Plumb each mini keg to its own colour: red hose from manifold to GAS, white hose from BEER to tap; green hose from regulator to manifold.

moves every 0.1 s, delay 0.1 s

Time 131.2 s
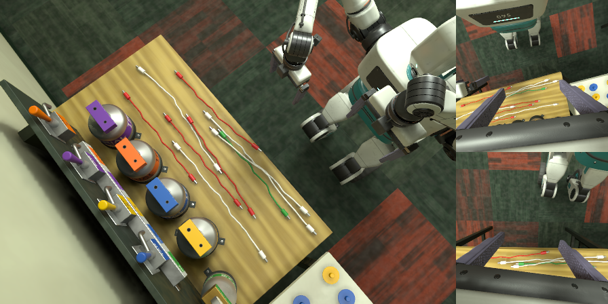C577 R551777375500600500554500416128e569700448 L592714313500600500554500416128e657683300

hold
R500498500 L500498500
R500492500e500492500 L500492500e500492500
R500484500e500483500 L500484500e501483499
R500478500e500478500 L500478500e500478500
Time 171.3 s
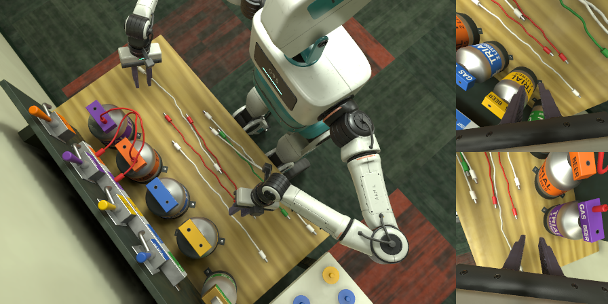C577 R428791381484597483407479468031e458726465 L511794268467592477594533498032e596717244

R528522489518495503500 L512522502497485490500
R531525487518496502500 L512522503497485490500
R532527485518496502500 L513523503497485490500
R533528484518495503500 L513523503497485490500
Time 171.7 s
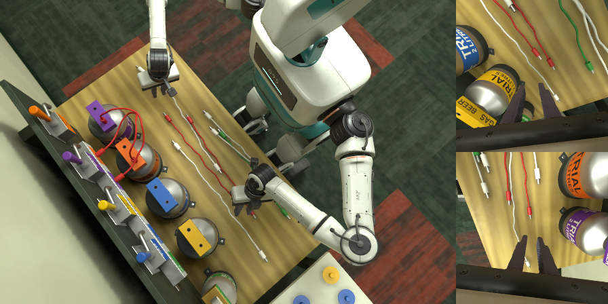C577 R441801375479597509411485457022e448728443 L517804269488594467596519519032e578718244

R533527483518495503500 L512522503497485490500
R533528483518496502500e497514428 L513523503497484491500
R533530483518496502500e504511427 L513525503497484491500
R530533484516495502500e511510431 L512529504498486491500
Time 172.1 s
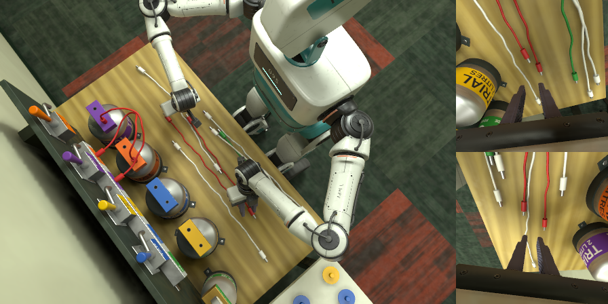C577 R456814368474590535414495448022e446734412 L522815270511592462591507542032e564723247

R525535487513496502500e516516442 L510534504498488492500
R517532491508497501500e514513461 L507532502498492495500
R507524496e509505478 L503524501500497498500
R502514499500500500500e503501493 L501514501
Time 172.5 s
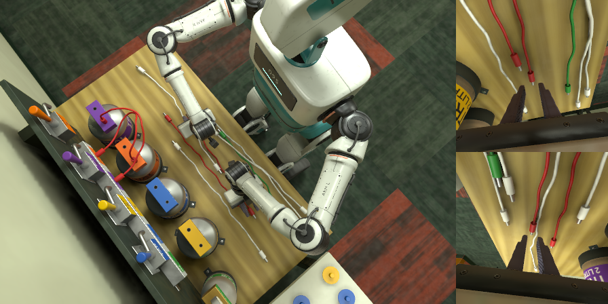C577 R463826364470584546417500444022e452738395 L525827271523590462585500553032e556729250

Re501503499 L500505500500500500500
hold
hold
hold
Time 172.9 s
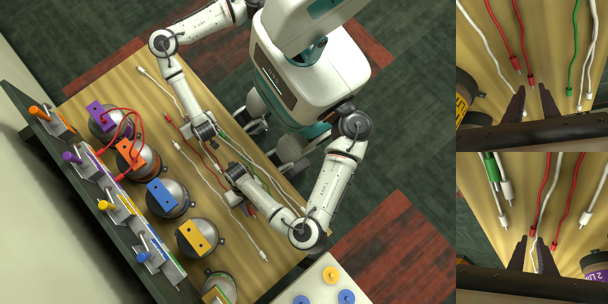C577 R463829364470584546417500445022e452739393 L526829272524590463585500553032e556731250

R500505500 L500502500
R501511500499501500500 L500504500
R501513500 L500508501500499500500
R501512500500501500500 L500511501
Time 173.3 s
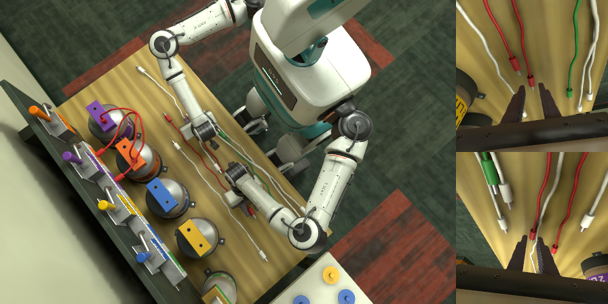C577 R464832364470584545416500445022e453740393 L526830272524590463585500553032e556732250

R507508504 L500513500500499500500
R512503507 L500512500
R509504506 L500509500
R503506502 L500506500
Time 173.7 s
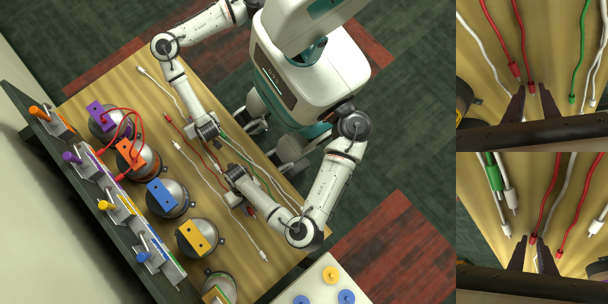C577 R467835366471584546416500446023e453743393 L526836272524590463584500554032e554736251

R500505500
hold
hold
R500500500500500500477 L500500500500500501468
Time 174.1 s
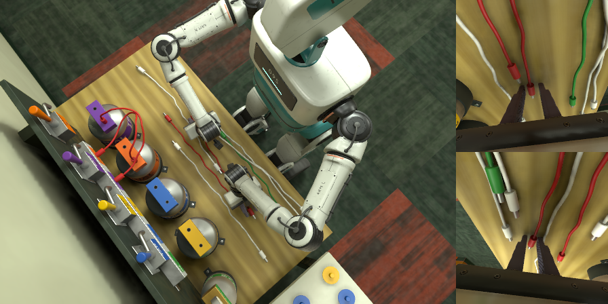C577 R467836366471584546416500446022e454744392 L526837272524590463584500554032e554736251

hold
L500500500500500500500
hold
hold
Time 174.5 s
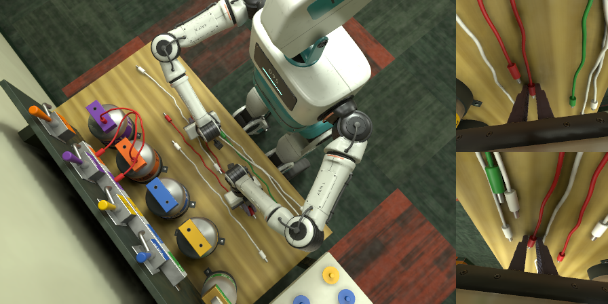C577 R467836366471584546416500446016e454744392 L525837272524590463584500554016e554736251

hold
hold
hold
R500492499 L500494500
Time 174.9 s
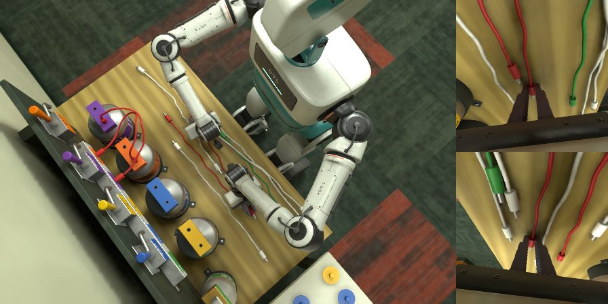C577 R467836366471584546416500446015e454744392 L525837272524590463584500554016e554736251

R501483497 L498486501
R502471493496502499500 L494475501500502501500
R502462489491504499500 L490466501501505502500
R500460485487505498500 L484460498501510505500
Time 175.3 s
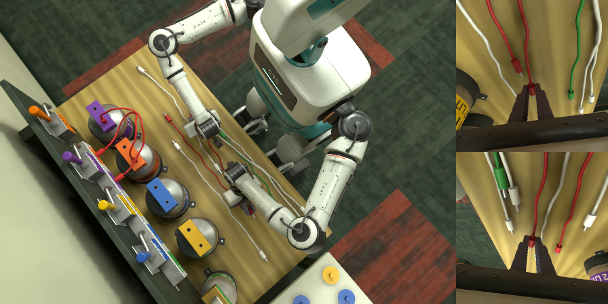C577 R468824363472587540414497448015e451737396 L523826272520591463586502551016e556730250

R500464484485507497500 L480459495501513506500
R499469483483507497500 L478461493501515507500e516475495
R498472483483507497500 L477465493501515507500e516476496
R497473484483507497500 L477468493501515507500
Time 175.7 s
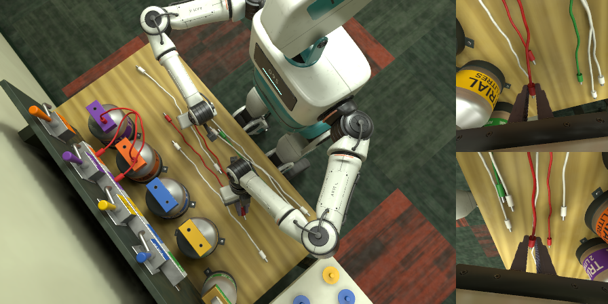C577 R467812356479595522410490458015e448730404 L515811270505592462594509534016e561722248

R497473483482507497500 L477469493501515508500
R498473483482507497500 L477470493501516508500
R498472483483507497500 L477470493501516508500
R497473482483507497500 L477471493501515508500
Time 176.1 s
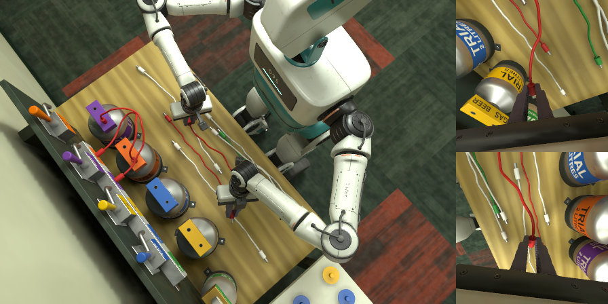C577 R466798348485599495405484473015e445725420 L504796266483592465597521508016e573714246

R497474481483507497500 L477473494501515508500
R496474478483507497500 L478475494501515507500
R495475475482507498500 L478476494501515507500
R495476471482507498500e501497511 L478477494501515508500
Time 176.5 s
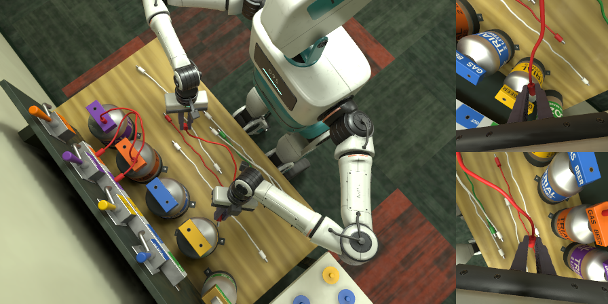C577 R465787340487596474402483486015e445724427 L495785264467590471594531489015e580712245

R495478468482507497500 L478478494501516508500
R494479464483507497500 L478481494501516508500
R493481461483507497500 L478482495502515508500
R493482457482507497500 L479483495502515507500
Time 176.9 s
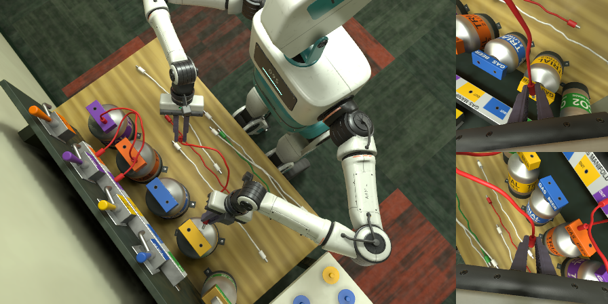C577 R462777323487585449401486503015e446725428 L484775261449585485583543465015e588713244

R492482454482507497500 L479483495501516507500e507500500
R492484452482507498500 L478485496501516508500e504500500
R491486450482507498500 L476486496501515508500
R490490447482507498500 L472489495501515508500
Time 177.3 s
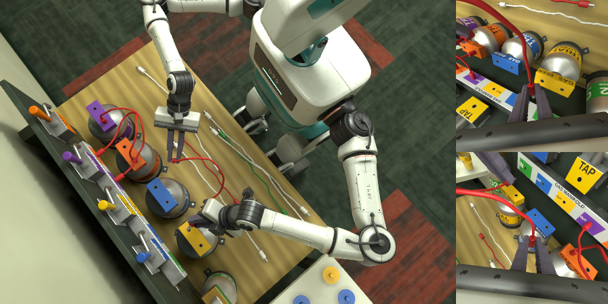C577 R458770302484569429402493516015e445730420 L474768259438579500567553448015e589714244

R489496446484507498500 L468494496501515508500
R489506450488505498500 L466506497500511506500
R490514457492503499500e507518472 L468515499500506504500
R493515470 L476515500500503502500
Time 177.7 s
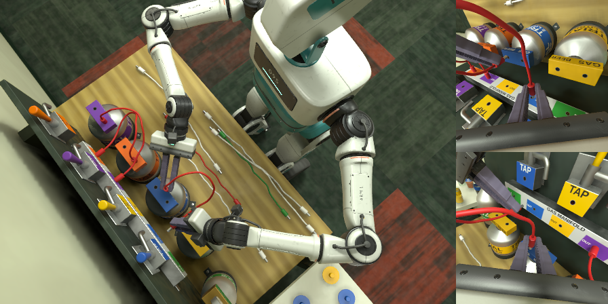C577 R454771280480556419403500524015e448739407 L460770258433573512553559439015e580718244

R496512483 L486510500
R499507493 L494505501
hold
hold
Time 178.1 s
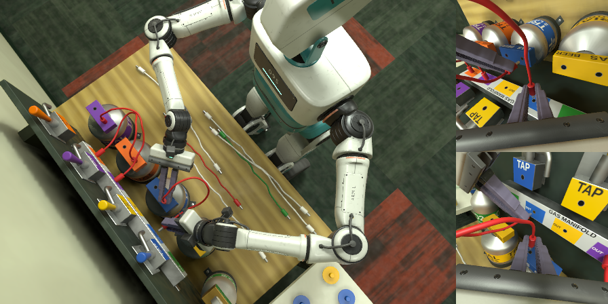C577 R453774275480555419403500525015e449741403 L456773258432573512552559438015e576719244

hold
hold
R499506501499500500500 L497499497
R499512502 L493499494
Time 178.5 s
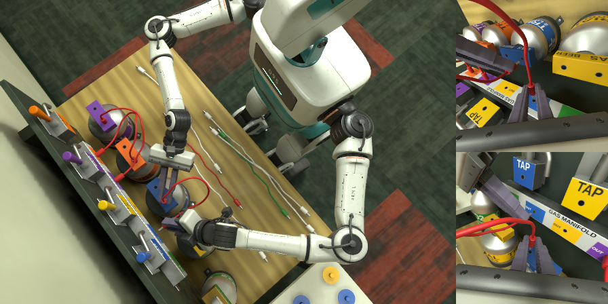C577 R453775275480555419403500525015e449742403 L455773257432572512552559438015e576719245

R499512502 L492500495
R500509501 L494500495
R500510500501500500500 L494500493499499500500
R500515500 L492499491499498501500
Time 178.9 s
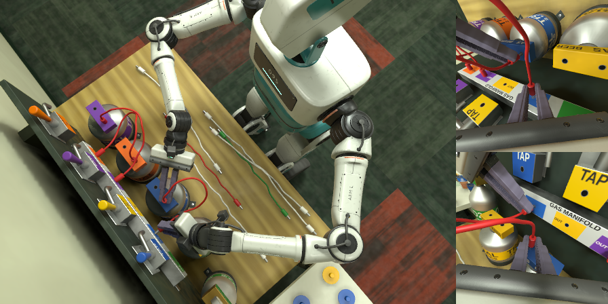C577 R453780276480554418403500524015e450745404 L452772255432573512552559438015e573719245

R500523502503501500500 L488497485499498502500
R499530503504501499500 L484495479499497503500e491499502
R499533504505501498500 L484494478498496503500e491498502
R499534504507500497500 L483494476497494504500e494498502
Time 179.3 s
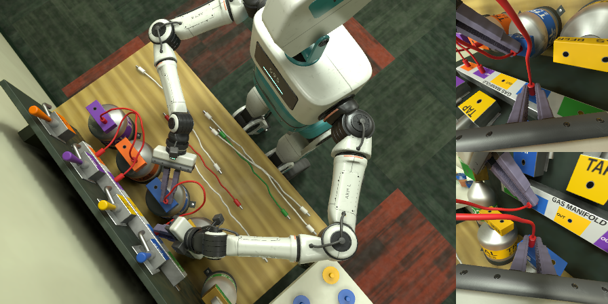C577 R453783276478552417403499525015e451748405 L450772253433573513553559438015e569720246

R499536504510500497500 L483494475496493506500e498497501
R499536503512501496500 L482494475496492507500
R499536503513501496500 L482494475495492508500
R499534503 L483495477495492508500
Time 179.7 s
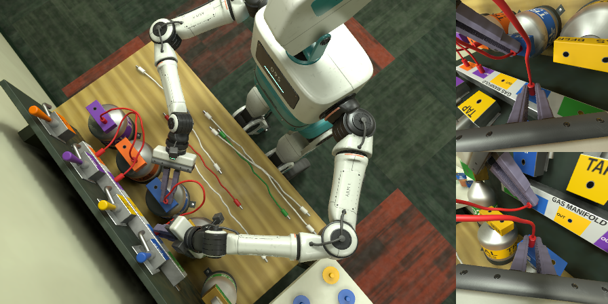C577 R453783276479554418403499525015e451748404 L450772253432573511553559438016e569720246

R499525502508500497500 L489496484497495505500
R499514501504500498500e499496499 L495498492500499502500
R499505500501500499500 L499500498501500499500
R499497500499500500500 L501501501502501498500
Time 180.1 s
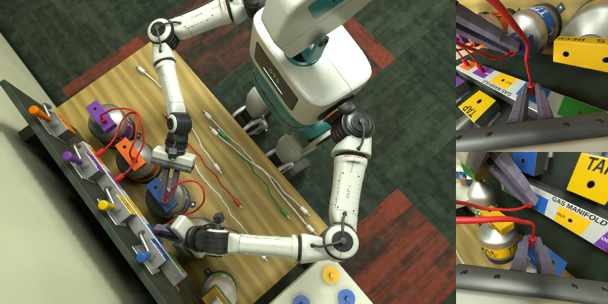C577 R453783276480555419403500524015e450746404 L450772253432572511552559438015e571719245

R499496499498500500500 L502501502
R499495499 L502501502500501499500
L502501502500501499500
hold
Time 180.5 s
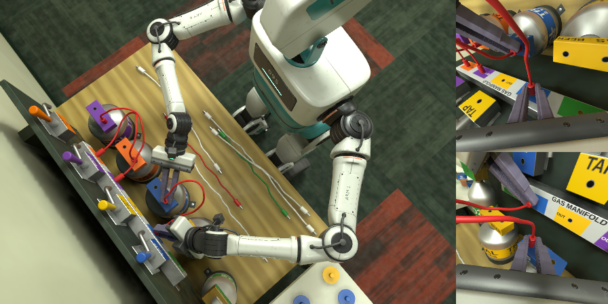C577 R453783276480554419403501524015e450746404 L450772253432572512552559438015e571719245

hold
R500495499499501501517 L502501503501501499517
hold
R500495499498500501500 L502501503500500499500
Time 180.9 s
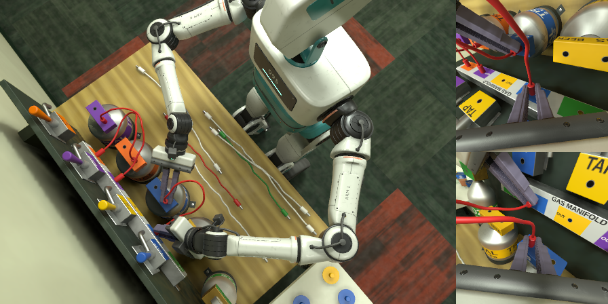C577 R453783276479555419403500525015e450746404 L450772253432572513552559438015e571719245

hold
L501500501
hold
R500501501 L501500500
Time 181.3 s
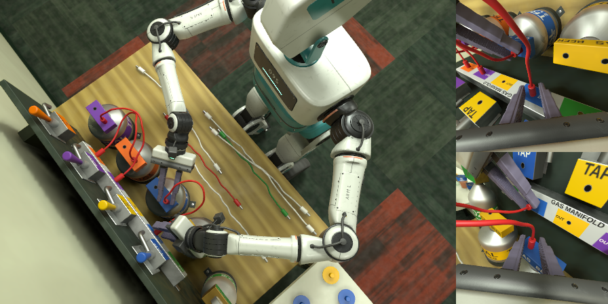C577 R453782275479553418403500525032e450746404 L450773253433573512552559438032e571719245

R502497506 L504495500499501499500
R503493513 L509488498498501498500
R506487525501499500500 L517478497496501497500
R509483536503498500500 L526471496495501496500
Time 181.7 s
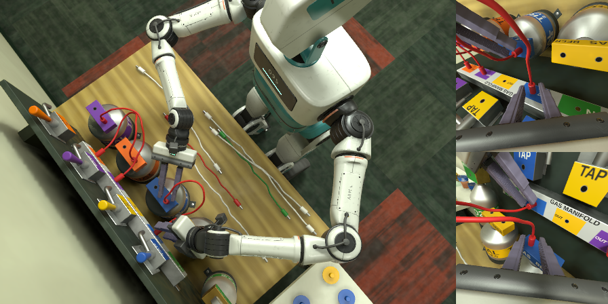C577 R454778282479553418403500524032e449745410 L454767253435575511553555436032e574716245

R512484545507497501500e492477531 L538473498496499495500
R513490550511495502500e493470532 L547482500497496495500
R513496552515494503500 L551495503499493495500
R512500552517493504500 L552506505500490495500
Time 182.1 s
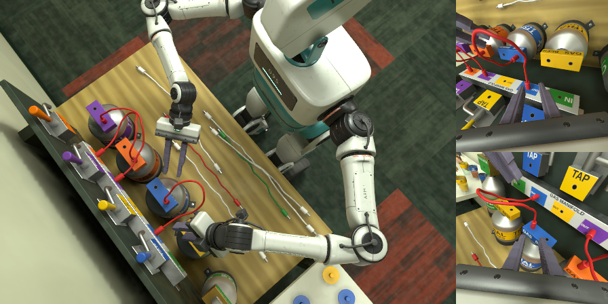C577 R459773300482562424402495519032e446737421 L471759252439579504559549435032e584712245

R512503549517492504500 L551514506501488495500e541506502
R511505547518492503500 L549520508502486495500e538506504
R510506547518492503500 L543525509502484495500
R510506546518492503500 L537527508501483495500
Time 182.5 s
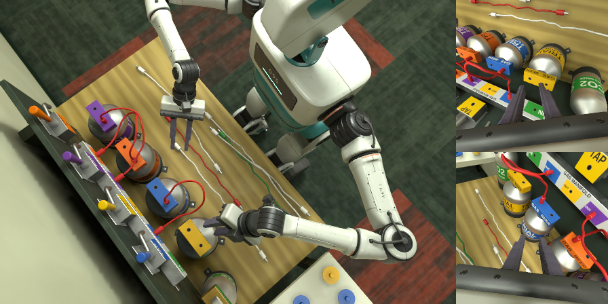C577 R464775324486580441401485503032e446726433 L495767256445583493575545452032e605716246

R509506545518492503500 L528528508500483494500
R507507543518492504500 L521529508499483493500
R504510539518492504500 L515529507498483493500
R501513535518492503500 L510528507498483493500
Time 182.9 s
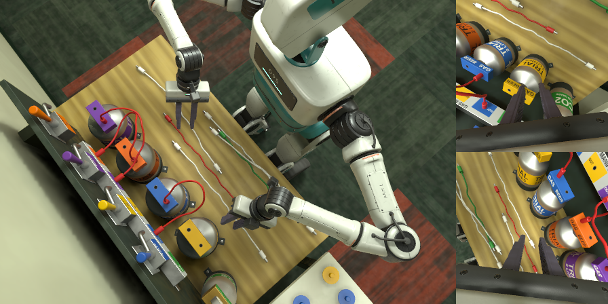C577 R467778342486591462403480487032e447721437 L505779259457587478589537473032e604717246

R497515531518492503500 L508529507498482493500
R494517527517493504500 L506528507497482493500
R491521523517493504500e498496489 L506528507497483494500
R488523519517492503500 L506528507497483494500
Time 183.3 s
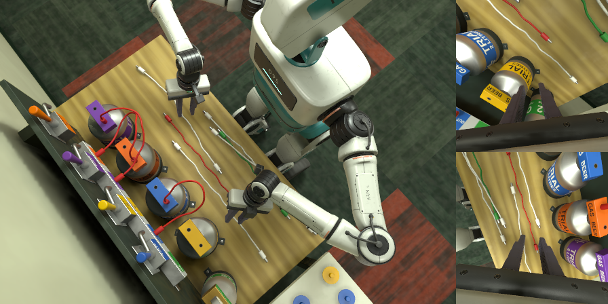C577 R465784353485597482406480473032e447720435 L508790262471590466596528494032e591716244

R485525514517492503500 L507528507498483493500e456501504
R482528511517493504500 L507528508498483493500
R480529509516493504500 L506527508497483494500
R479530508516492504500 L507527509497483494500
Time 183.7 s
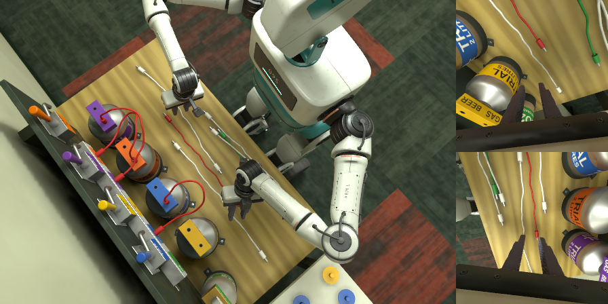C577 R457797360480598508412485456032e445722425 L511804266493590457596518521032e567719246

R479530508517492504500 L507527510498484494500
R479530508516493504500 L506528510499484494500
R479531507516493504500 L505529512499483494500
R479534507516492504500 L503529515500483494500
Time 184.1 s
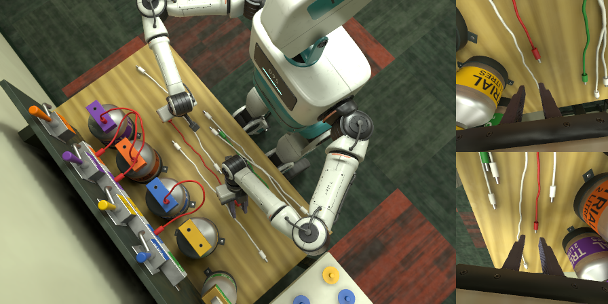C577 R447811363472591530418494443032e446727412 L514817270513588455589509545032e553727251

R481537506514493504500 L500528518503484495500
R485538504510495503500 L497526520505486496500
R492530502505497502500 L496519517505491498500
R498519501 L496511512504495500500
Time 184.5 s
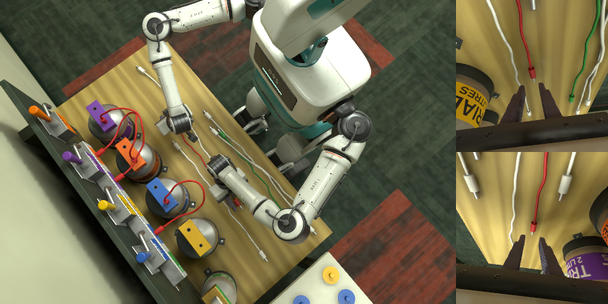C577 R441827365466584542423500436032e449736402 L513828278528589464578501562032e545736257

R500509500 L498505506
hold
L500500500500500500500
L500500500
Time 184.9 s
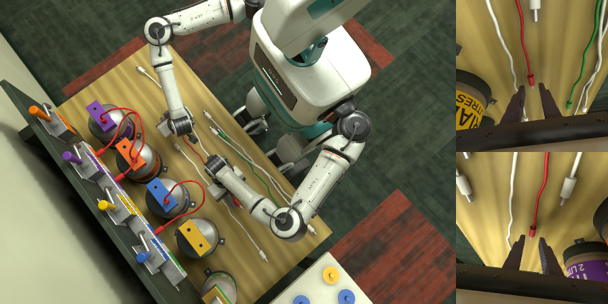C577 R441829365465584542423500436032e449737402 L512829280528590466577500564032e544737257

hold
R501500500
R501503500 L500503500
R500507499 L500507500
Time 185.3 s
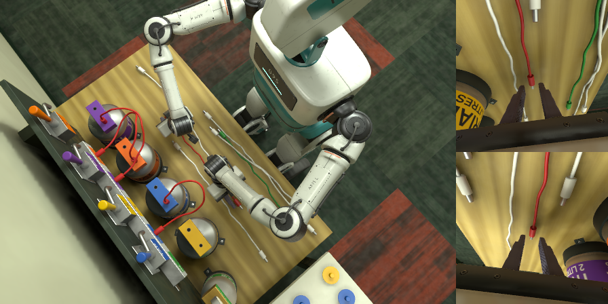C577 R441829365465584542423500436032e449737402 L512829280528590466577500564032e544737257

R500513499 L500513500
R500516500 L500516500
R500513500 L500514500
R500509500 L500509500
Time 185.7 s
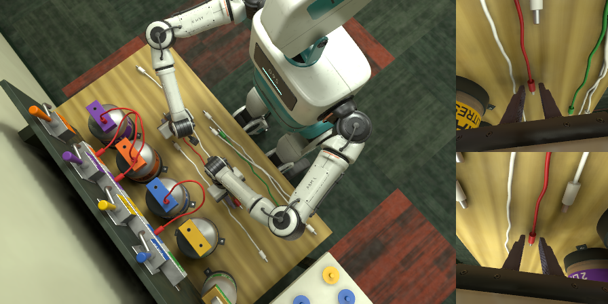C577 R441835365465584542423500436032e450740401 L512835280529590466577500564032e543740258

L499505501
hold
R500500499 L500500500
R500500499500500500468 L500499500500500500468
